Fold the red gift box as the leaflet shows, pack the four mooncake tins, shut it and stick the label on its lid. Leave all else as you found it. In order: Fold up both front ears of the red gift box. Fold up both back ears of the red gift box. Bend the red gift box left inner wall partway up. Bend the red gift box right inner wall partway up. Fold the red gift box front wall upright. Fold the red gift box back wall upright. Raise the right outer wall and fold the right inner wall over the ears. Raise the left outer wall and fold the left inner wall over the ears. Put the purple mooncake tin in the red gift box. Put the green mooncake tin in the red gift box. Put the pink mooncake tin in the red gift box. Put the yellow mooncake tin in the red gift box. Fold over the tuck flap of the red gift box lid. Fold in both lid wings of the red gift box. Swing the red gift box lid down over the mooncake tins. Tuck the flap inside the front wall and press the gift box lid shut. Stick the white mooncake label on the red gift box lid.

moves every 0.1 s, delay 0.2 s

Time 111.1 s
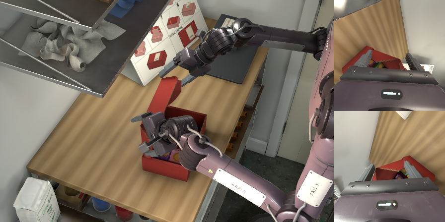C549 R503781523433574499571566524086e627752534 L483782467449573544460434563086e580755388

R497514479500499491484 L509510520495501494484
R503512485501499495500 L510509510496502497500
R511509491503498499500 L512506498498502501500
R518506494504497501500 L516502492499502504500
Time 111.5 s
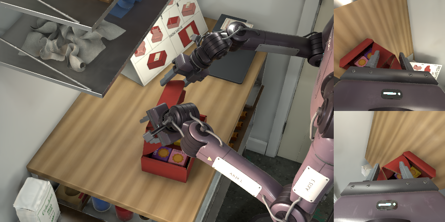C549 R502783517438579499576560525057e622753531 L487784474453579539457441568057e577755393

R521504493504497502493e518493518 L519500492499502505494
R521503492505497503500 L519500493499502506500
R520505493506497504496 L519503493499503508495
R519508493506497506500 L519506494500503509500
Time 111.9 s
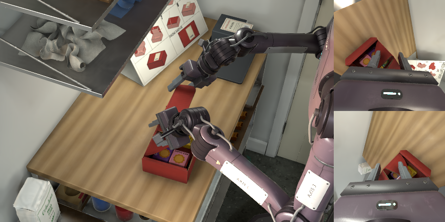C549 R508784515436577501574561530051e628751536 L493785471450577539462440570051e579755385

R520510493506497507497 L518509493500502509497e495485466
R520511494506498507500 L518511492500502509500
R518512496506498507500 L516512492500502509500
R517513496505499506500 L515513492500501508500
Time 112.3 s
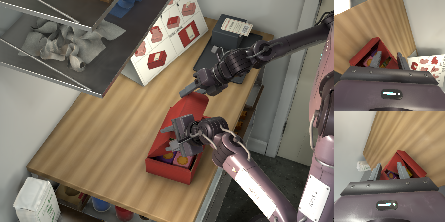C549 R518788512429570506566564540044e638743550 L501789467441569541474436572044e578748366

R515513498503499505500 L513513491500501506500
R514512501502499504500 L511512492501501504500
R512511502 L508511493501500502500
R507507501 L505507495
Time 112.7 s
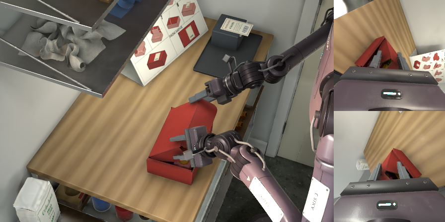C549 R524794512423563508560567545044e642740552 L507794464435563542482433572044e581745361

hold
R501501500500501500500
hold
hold
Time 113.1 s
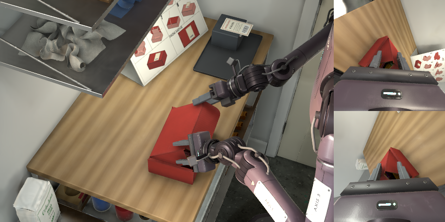C549 R525795512423563508559567544044e643740551 L508796463435563542482433572044e581745360

R501503500 L509496492501497497530
R501505500 L517492485502494493500
R502504499 L519489483507489488500e512492487
L517486485513484484500e515493488
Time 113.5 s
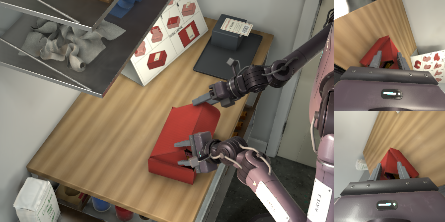C549 R525797512423563509559567544044e643740551 L511795460436566540475433570049e584744358

L515485487516483482500
L515485489516483482500
L516486494515483482500
L517488502514484482500
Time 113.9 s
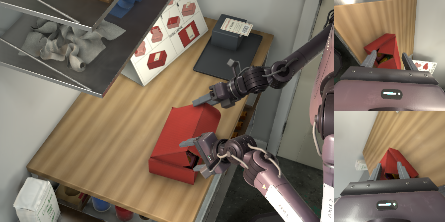C549 R526797512423563509560567544044e643741551 L518789454444572541443431544074e593740353

L516494521509490486500e510515522
L514501538503496492500
L508508541499499496500
L503514533499500497496
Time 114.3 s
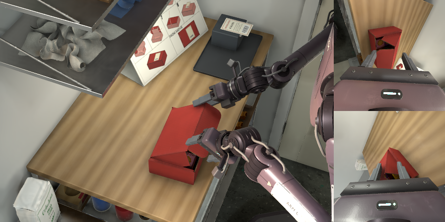C549 R526797512423563509560567544044e643741551 L525786462453577542424440525074e597746361

L496517520499500497500
L491518510499500496500
L489516505499500496500
L489513504499500496500
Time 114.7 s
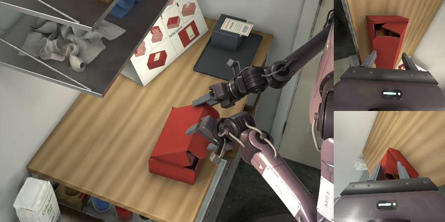C549 R526797512423563509560567544044e643741551 L523793472457581540420445526074e594752373

L489512503499500497500e499506518
L489511503e495503510
L490508503503500509500
R501498500500499500521 L493505502506500517500
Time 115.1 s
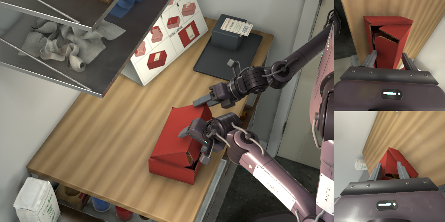C549 R526797512423563509560567544044e643741551 L518799474461583539418449527070e594754380

R509494506500498500500 L499507497505500514500
R517491515500497501500e512479521 L505508497502500505500
R520492533500498502500e515468529 L510509497497500491490
R518495546500500503500 L511508497494500482490
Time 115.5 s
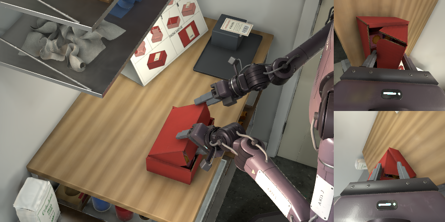C549 R529795515422563507558567546055e646736556 L517802474448573544428434523071e589752372

R510498532e515480510 L508507497494500485490
R502500511e515503491 L508511497496500490490
Re516514481 L508514496497500492490
Re516515478 L508513496497500491490
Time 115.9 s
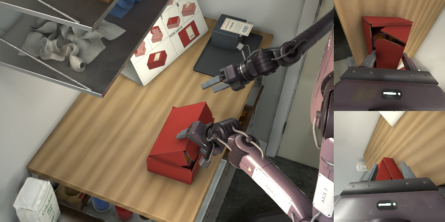C549 R534794529421561506556569546065e653727561 L518801474456580541422443525073e590753375

Re516515475 L508512497497500491490
Re515515473
Re514515471
Re513515469
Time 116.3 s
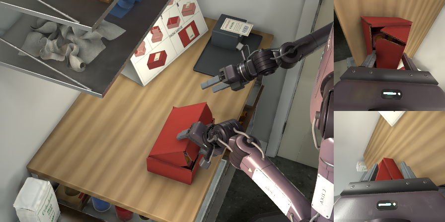C549 R534794528421561506556569546065e660734550 L518801474455579542423442525072e589752374

Re511515467
Re509514465
Re507513463
Re505512462
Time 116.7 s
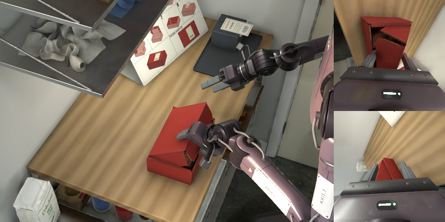C549 R534794528421561506556569546065e665740535 L518801474455579542423442525072e589753374

Re503511461
Re500510460
R502499501500501500465e499508462 L509513497497500489510
R512499519498503501500e506499480 L513516496495500483503
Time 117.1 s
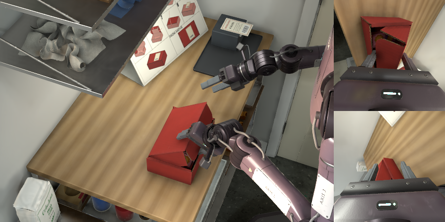C549 R534794528421561506556569546065e666745518 L518801474455579542423442525072e589752374

R524499540496506503500 L518520494493500478500
R531499550495508504500 L520527494493499480500
R534499551494509504500 L515528496496499487500e513505519
R534499549493510503500 L510528497497499492500
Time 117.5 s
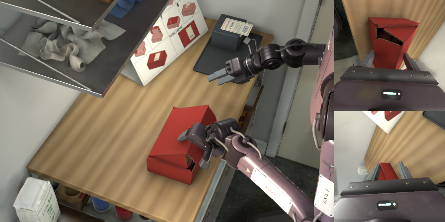C549 R543794543419558510557573538038e672742514 L521804473465585539416453528087e594754379

R534499548493510503500 L509530496497499491500
R533499549493510503500 L507528497
R533500550493511503500 L505527498
R533501550494511503500 L503523499
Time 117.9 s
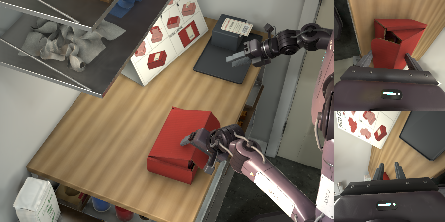C549 R559793565418555516558579521030e678736516 L523809472462583540418449527093e592753375

R532500549494510503500
R532500549493510503500
R533500549493511503500
R533500549494511503500
